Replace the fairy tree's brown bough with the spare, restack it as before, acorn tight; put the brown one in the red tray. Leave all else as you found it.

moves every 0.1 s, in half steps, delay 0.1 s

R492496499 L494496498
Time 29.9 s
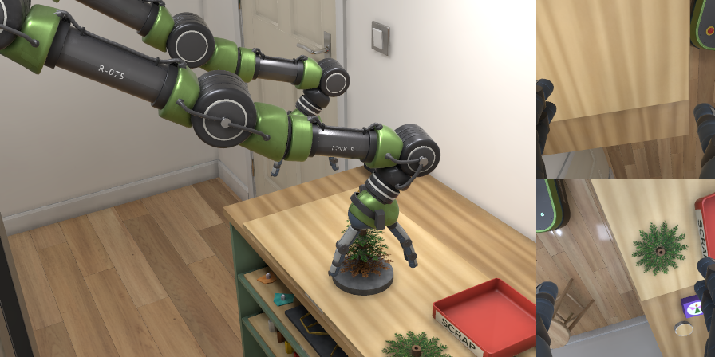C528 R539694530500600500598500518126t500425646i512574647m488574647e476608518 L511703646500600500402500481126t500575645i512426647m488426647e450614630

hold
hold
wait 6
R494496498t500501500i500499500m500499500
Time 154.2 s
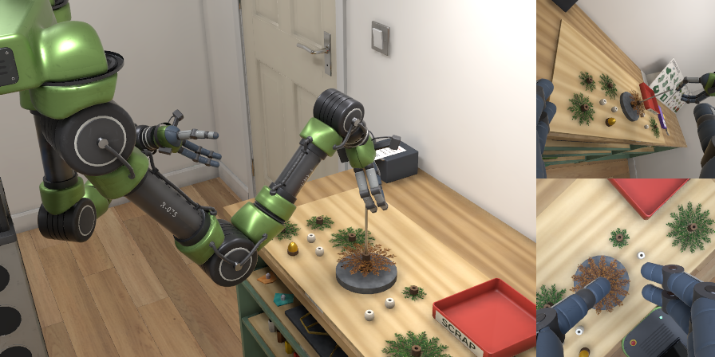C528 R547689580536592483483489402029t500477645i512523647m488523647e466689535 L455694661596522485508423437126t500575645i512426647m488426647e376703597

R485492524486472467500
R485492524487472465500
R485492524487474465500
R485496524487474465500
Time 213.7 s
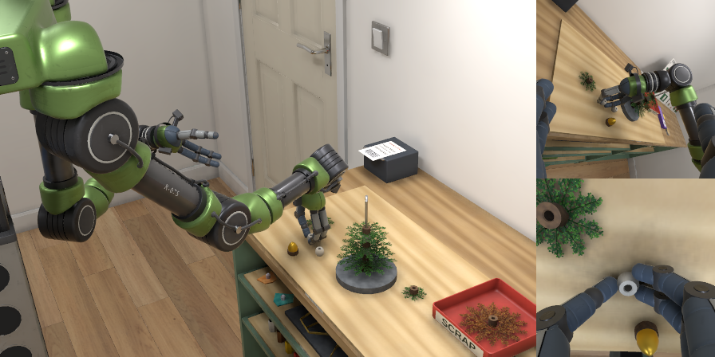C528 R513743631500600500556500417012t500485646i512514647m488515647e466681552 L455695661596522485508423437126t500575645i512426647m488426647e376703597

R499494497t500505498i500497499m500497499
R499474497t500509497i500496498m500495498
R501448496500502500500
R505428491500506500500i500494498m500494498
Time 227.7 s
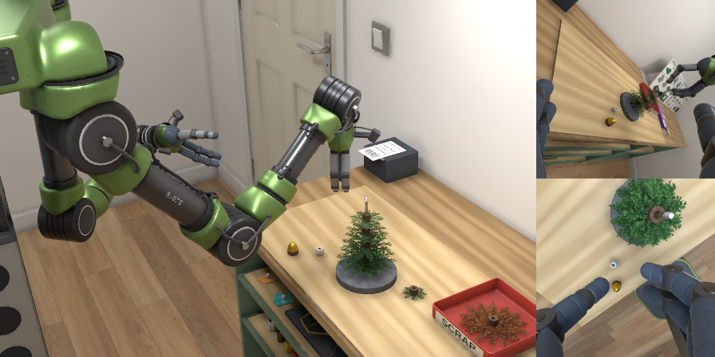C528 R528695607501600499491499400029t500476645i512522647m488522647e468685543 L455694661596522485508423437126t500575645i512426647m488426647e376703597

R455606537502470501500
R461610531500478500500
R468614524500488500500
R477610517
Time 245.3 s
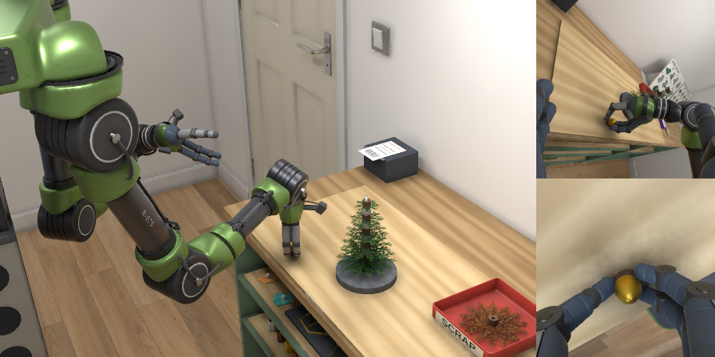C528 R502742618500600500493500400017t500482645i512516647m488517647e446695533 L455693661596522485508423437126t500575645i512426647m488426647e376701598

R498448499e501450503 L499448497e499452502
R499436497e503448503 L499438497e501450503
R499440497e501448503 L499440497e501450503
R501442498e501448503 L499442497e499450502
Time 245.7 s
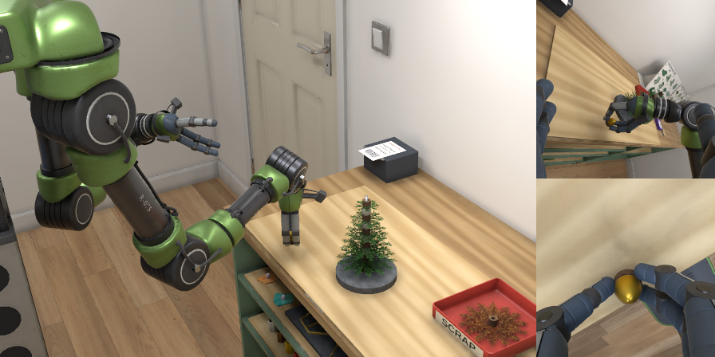C528 R502731618500600500493500400017t500482645i512516647m488517647e447686533 L455682661596522485508423437126t500575645i512426647m488426647e376692598

R501446498e501448503 L499446497e499450502
R499450497e502448501 L499450497e500450500
R499450497e502448501 L499450497e500450500
R499448497e502448501 L499448497e500450500
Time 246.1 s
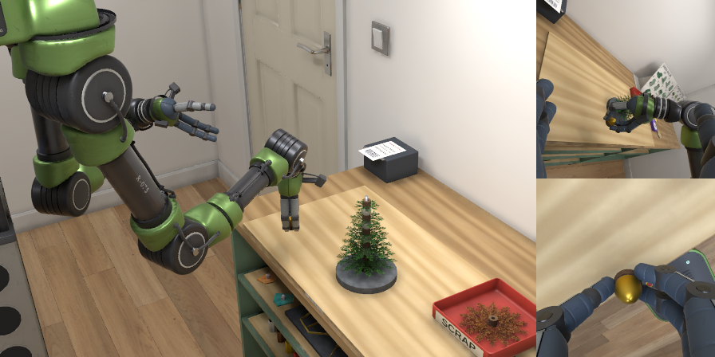C528 R502723618500600500493500400017t500482645i512516647m488517647e447677533 L455674661596522485508423437126t500575645i512426647m488426647e376683598

R499446497e501448503 L499446497e499450502
R499448497e502448501 L499448497e499450502
R499450497e502448501 L499450497e500450500
R499450497e501448503 L499450497e500450500
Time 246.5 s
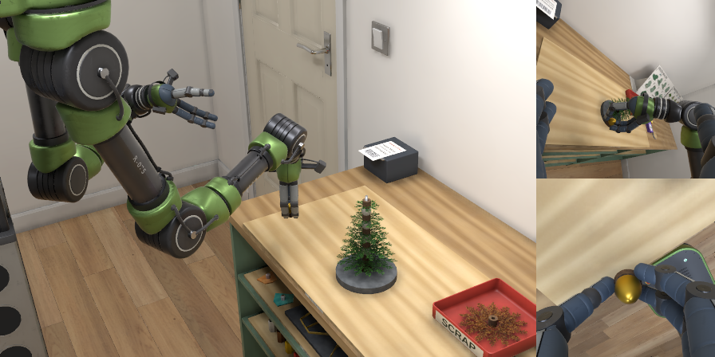C528 R502713618500600500493500400017t500482645i512516647m488517647e447668533 L455665661596522485508423437126t500575645i512426647m488426647e376674598

R499450497e501448503 L499450497e500450500
R499448497e501448503 L499448497e499450502
R499448497e501448503 L499448497e499450502
R499448497e501448503 L499448497e500450500
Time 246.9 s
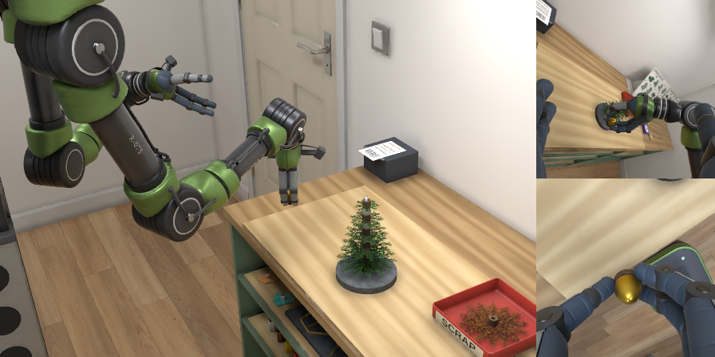C528 R502705618500600500493500400017t500482645i512516647m488517647e447659533 L455656661596522485508423437126t500575645i512426647m488426647e376665598

R499448497e501448503 L497448497e500450500
R499450497e501448503 L497450497e500450500
R499454497e502448501 L499454497e500450500
R499464497e500454500 L499464497e500454500
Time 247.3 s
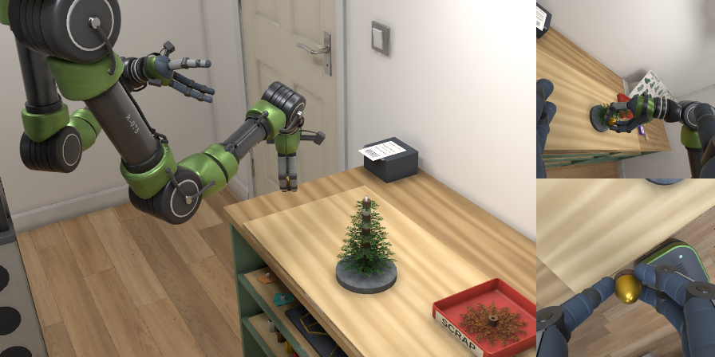C528 R502696618500600500493500400017t500482645i512516647m488517647e447650533 L455647661596522485508423437126t500575645i512426647m488426647e376655598

R499478497e500468500 L499478497e500470500
hold
L499496497
hold
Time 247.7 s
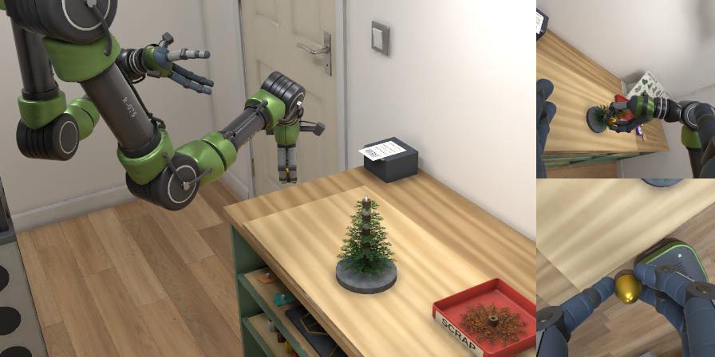C528 R502692618500600500493500400017t500482645i512516647m488517647e446646533 L455644661596522485508423437126t500575645i512426647m488426647e376652597

hold
R502482494500498500500
R510468491500494500500
R523464483500482500500
R533472474500470500500
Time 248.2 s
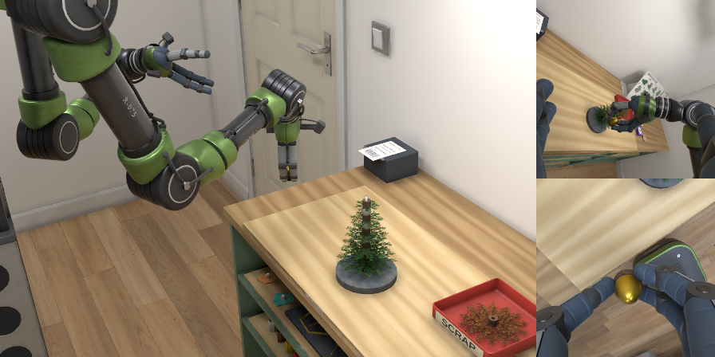C528 R503689617500600500495500400017t500482645i512516647m488517647e448645534 L455643661596522485508423437126t500575645i512426647m488426647e376652597

R539482468500462500500
R542490466500460500500
R545494465500458500500
R545498465500458500500
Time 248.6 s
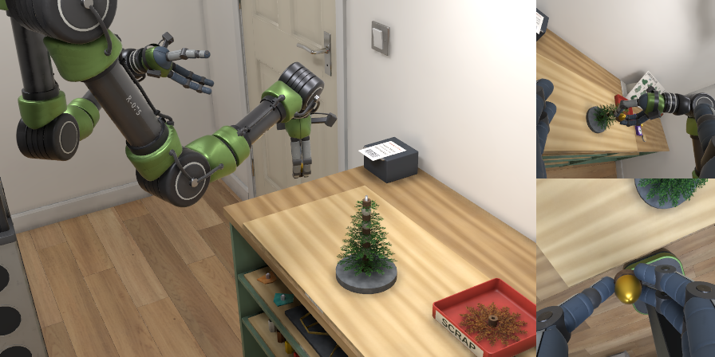C528 R511686611500600500521500402017t500482645i512516647m488517647e453644534 L455643661596522485508423437126t500575645i512426647m488426647e376652597

R547498464500458500500
R547498464500458500500
R547498464499458502500
R545498463499458502500
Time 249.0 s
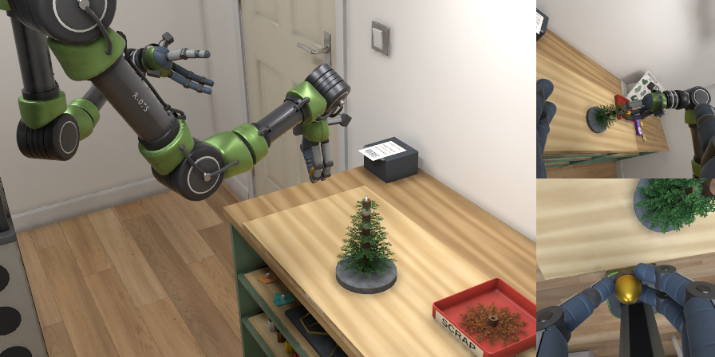C528 R519686605500600500546500411017t500482645i512516647m488517647e461641535 L455643661596522485508423437126t500575645i512426647m488426647e376652597

R547496464500458500500
R545498463500458500500
R545498463500458500500
R545498463500458500500
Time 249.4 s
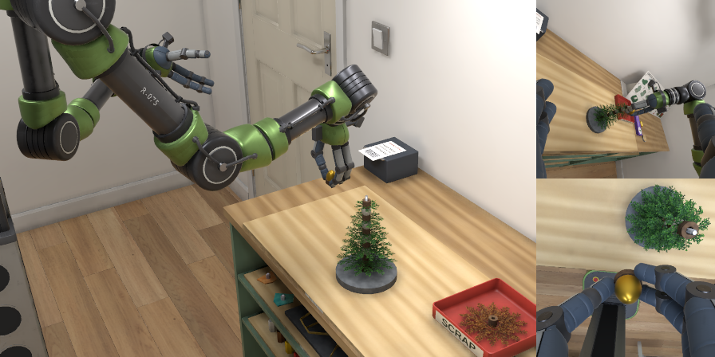C528 R527686599500600500565500424017t500482645i512516647m488517647e469636537 L455643661596522485508423437126t500575645i512426647m488426647e376652597

R547498464498460499500
R547498464498460499500
R545498465500462500500
R539496469500464500500
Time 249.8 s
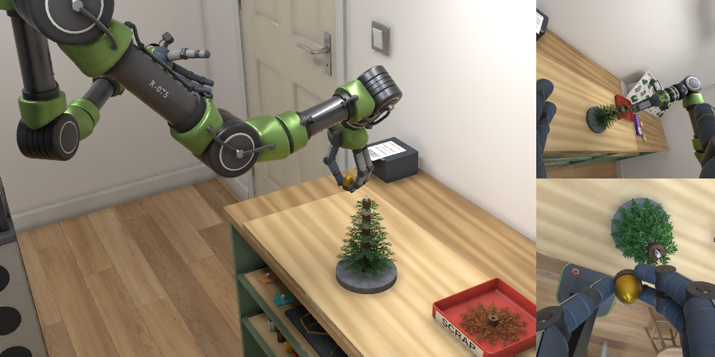C528 R536686592500600500584500445017t500482645i512516647m488517647e477630538 L455643661596522485508423437126t500575645i512426647m488426647e376652597

R529496474500470500500
R519496482500478500500
R510498489
hold
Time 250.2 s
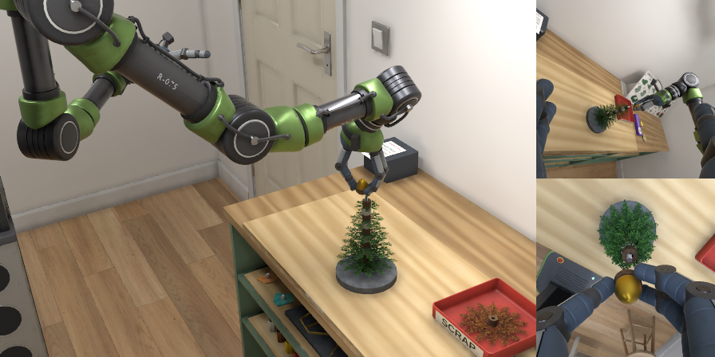C528 R541686589500600500591500458017t500482645i512516647m488517647e482626539 L455643661596522485508423437126t500575645i512426647m488426647e376652597

hold
hold
R503504510499500497500
R508510520
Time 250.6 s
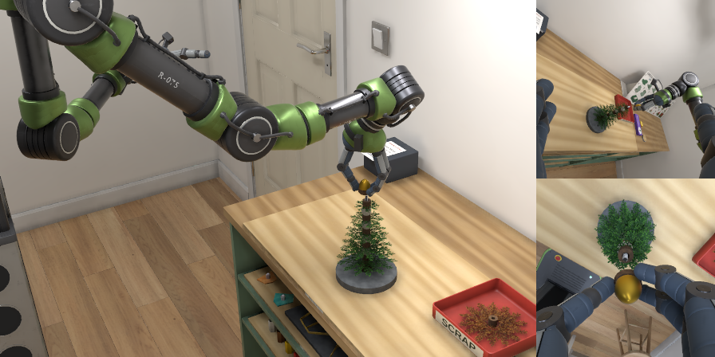C528 R541686589500600500591500459017t500482645i512516647m488517647e482626539 L455643661596522485508423437126t500575645i512426647m488426647e376652597

R507516522
R505516515
R500516506
R499514502
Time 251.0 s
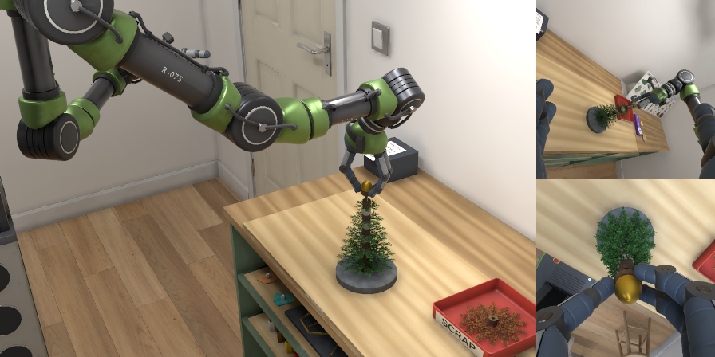C528 R543690593501600499591499459017t500482645i512516647m488517647e485622542 L455643661596522485508423437126t500575645i512426647m488426647e376652597

R497512497m500492497
R497510497
hold
hold
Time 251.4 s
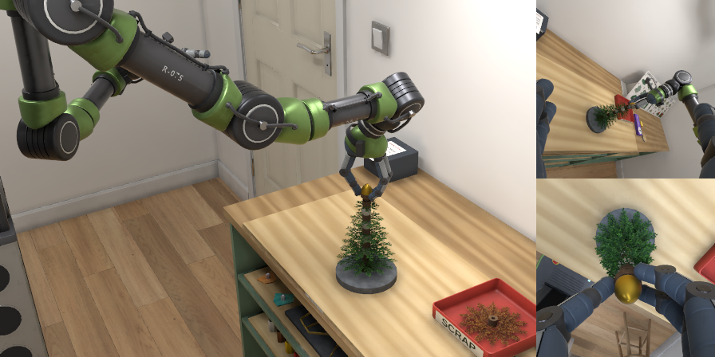C528 R543692593501600499591499459017t500482645i512516647m488516646e485622542 L455643661596522485508423437126t500575645i512426647m488426647e376652597

hold
R501500498502540501500
R501500498501580498500
R501498498501610498500
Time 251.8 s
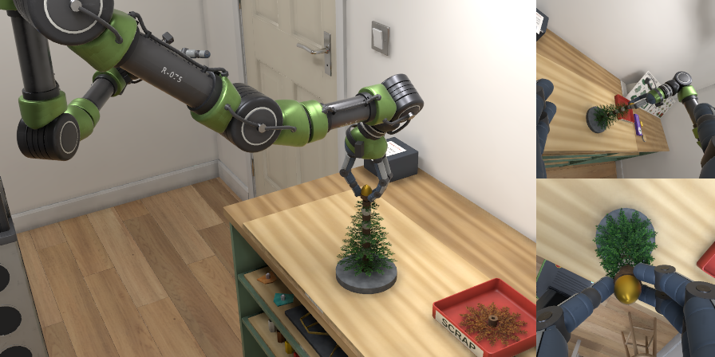C528 R543692593501600499581499441017t500482645i512515646m488516646e482625540 L455643661596522485508423437126t500575645i512426647m488426647e376652597

R499498497500616500500
R499498497502618501500
R499500497503618499500
R498500499503618499500
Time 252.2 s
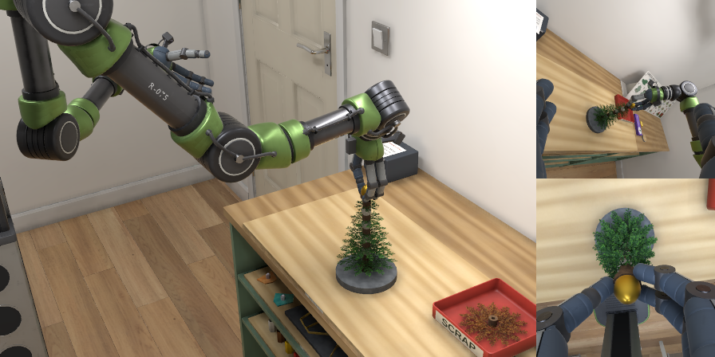C528 R543692593500600498522499402017t500482645i512516646m488516646e472636533 L455643661596522485508423437126t500575645i512426647m488426647e376652597

R498498499501618498500i500494498
R498498499501618498500
R498498499501610498500
R498498499503576499500
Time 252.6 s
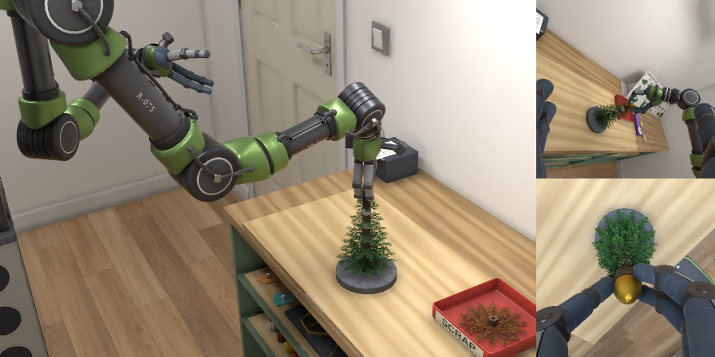C528 R543692592499600499452499412017t500482645i512516646m488516646e462641531 L455643661596522485508423437126t500575645i512426647m488426647e376652597

R498498499501538498500t500507498i500496499m500495498
Rt500502499i500498499m500498499
R496498499498496499500t500499500i500501500m500501500
R496500499500456500500t500498500i500502500m500502500
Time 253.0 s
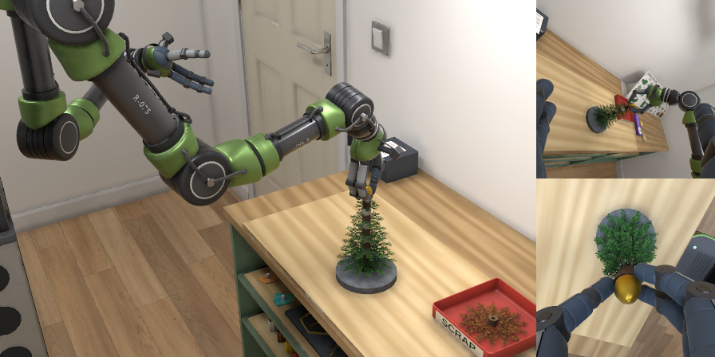C528 R543692592500600499439499421019t500481646i512517647m488517646e461642531 L455643661596522485508423437126t500575645i512426647m488426647e376652597

R496500499500412500500t500497500i500503500m500503500
R498500499500380500500t500497500i500503500m500503500
R500498500502368501500
R500496500502366501500
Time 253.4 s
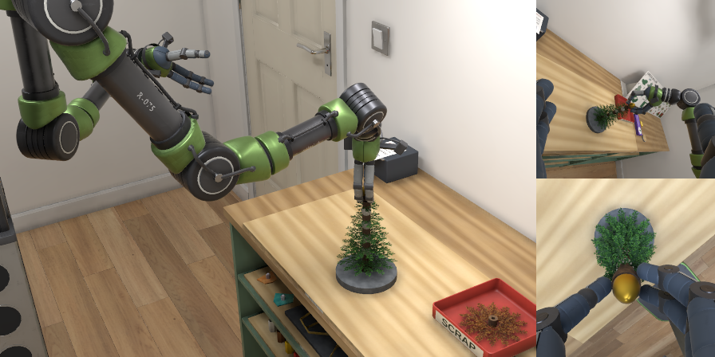C528 R543692593500600498497498400025t500478646i512520647m488520646e468638532 L455643661596522485508423437126t500575645i512426647m488426647e376652597

R499496497502366501500i500501500m500501500
R498496499502366501500i500501500
R498496499502366501500m500501500
R498496499501366503500
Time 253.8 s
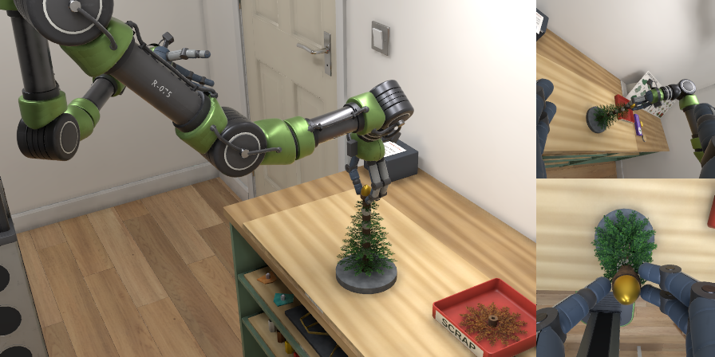C528 R543692592501600499572499430026t500477646i512521647m488521646e480628538 L455643661596522485508423437126t500575645i512426647m488426647e376652597

R496496499499374502500t500505500i500495500m500496500
R494496498499414502500
R494496498500458500500t500505500i500495500m500495500
R497498497500488500500t500500499i500494500m500495500
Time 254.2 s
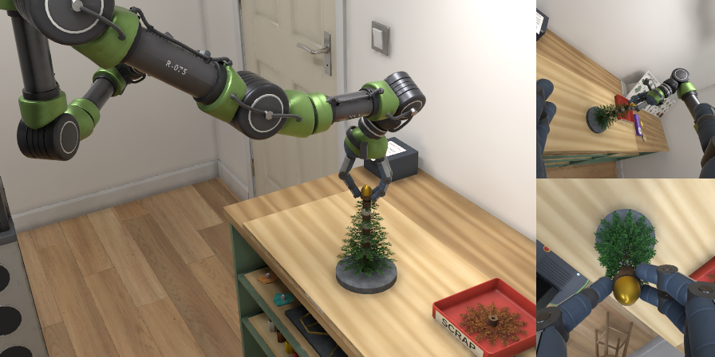C528 R543692593501600500598499482020t500481646i512517647m488518647e487618545 L455643661596522485508423437126t500575645i512426647m488426647e376652597

R499498497500506500500i500494500m500501500
R499498497500546500500t500504499i500498499m500498499
R499500497500590500500t500508498i500497498m500496498
R497500497500620500500t500511497i500496497m500493497
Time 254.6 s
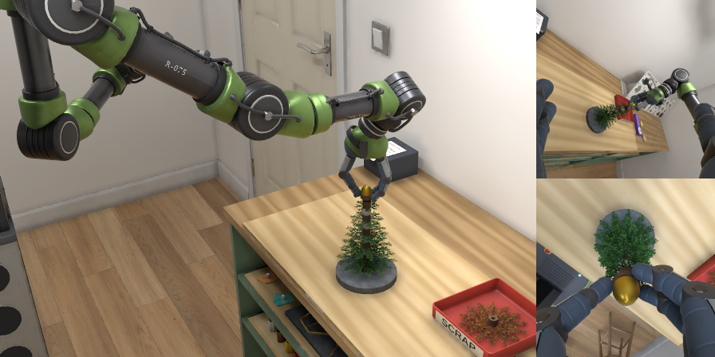C528 R543692593501600499591499459018t500481645i512515647m488518647e485622542 L455643661596522485508423437126t500575645i512426647m488426647e376652597

R497498497500630500500t500510497i500495498m500492498
R497498497502634501500
R499498497503634499500
R497498497503634499500m500491497
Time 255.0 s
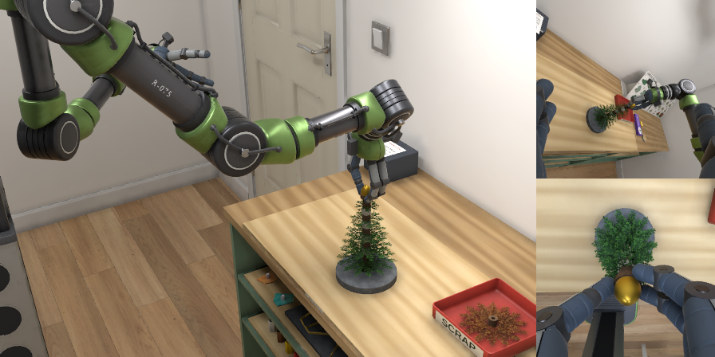C528 R543692593500600498534499406017t500482645i512515646m488518647e474634534 L455643661596522485508423437126t500575645i512426647m488426647e376652597

R497498497501634498500
R496498499501634498500
R498498499501626498500
R497498501503588497500
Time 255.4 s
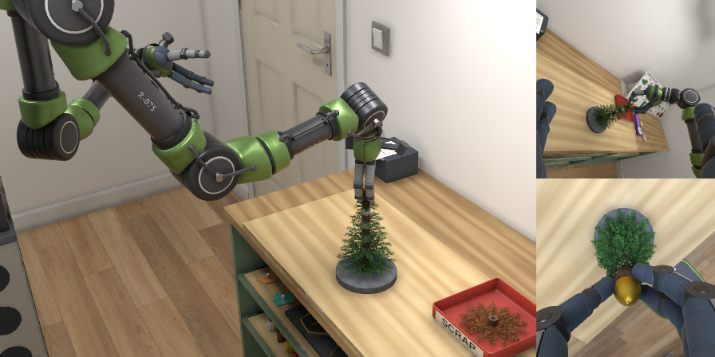C528 R543692592499600498455498411017t500482645i512515646m488518647e463641531 L455643661596522485508423437126t500575645i512426647m488426647e376652597

R497498501503546497500
hold
hold
hold
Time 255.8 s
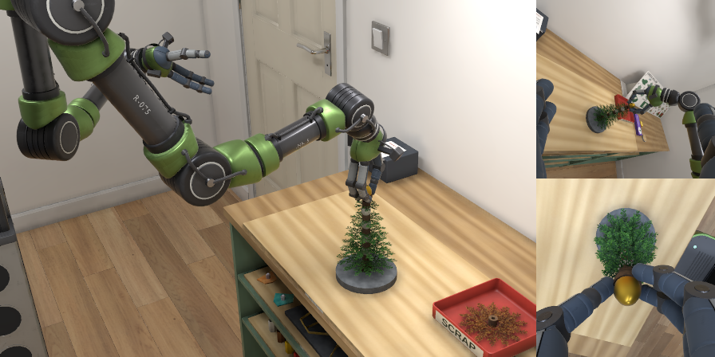C528 R543692592500600500438500422017t500482645i512515646m488518647e461642531 L455643661596522485508423437126t500575645i512426647m488426647e376652597

Rt500506498i500496499m500494498
R496498501498492499500t500502499i500499499m500498499
R496498501498454499500t500499500i500501500m500501500
R496498501500412500500t500498500i500502500m500502500
R498498499500380500500t500497500i500503500m500503500
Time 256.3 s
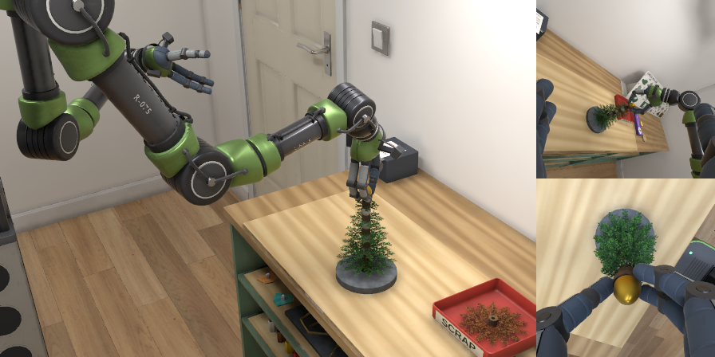C528 R543692592500600498458499409021t500480645i512517647m488519647e463641531 L455643661596522485508423437126t500575645i512426647m488426647e376652597

R498498499502368501500i500503500
R500498500502366501500
R500496500502366501500
R500496500502366501500i500502500
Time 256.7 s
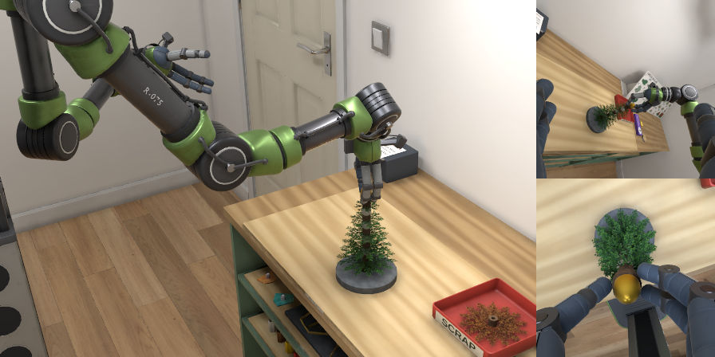C528 R543692593501600499538498407025t500478645i512519647m488521647e474634534 L455643661596522486508423437126t500575645i512426647m488426647e376652597

R499496497502366501500
R497496497501368503500t500499500
R496496499499374502500t500504500i500495500m500496500
R496496501499414502500t500505500m500495500
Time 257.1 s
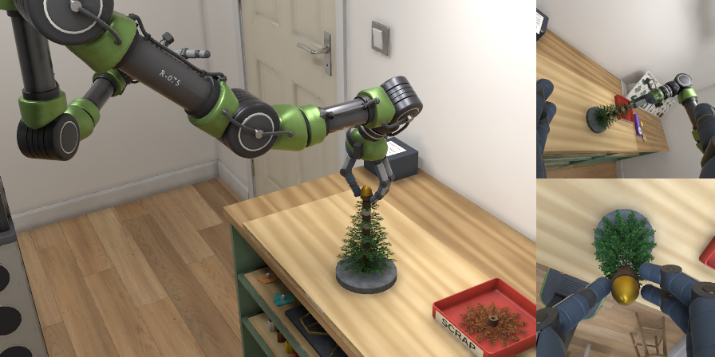C528 R543692592501600500593499464025t500478645i512520647m488521647e485621543 L455643661596522485508423437126t500575645i512426647m488426647e376652597

R496496499500456500500t500502500m500495500
R497498497500488500500t500499500i500494500m500495500
R498498495500506500500i500494500m500499500
R497498497500546500500t500502499i500499499m500499499
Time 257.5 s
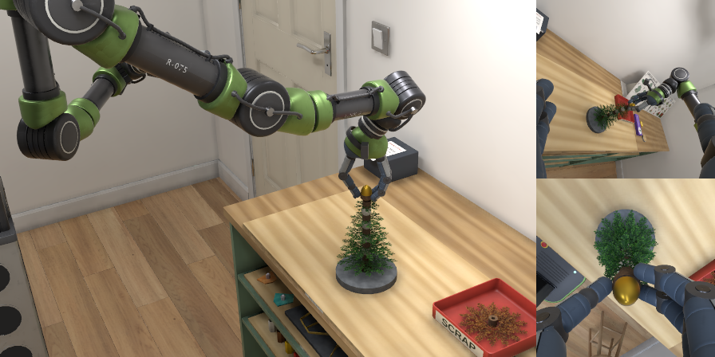C528 R543692593501600500598499481021t500479646i512515647m488517647e488617545 L455643661596522485508423437126t500575645i512426647m488426647e376652597

R499500497500590500500t500507498i500498498m500496498
R497500497500620500500t500510497i500496498m500494498
R497498497502632501500t500510497i500495498m500492498
R496498499502634501500
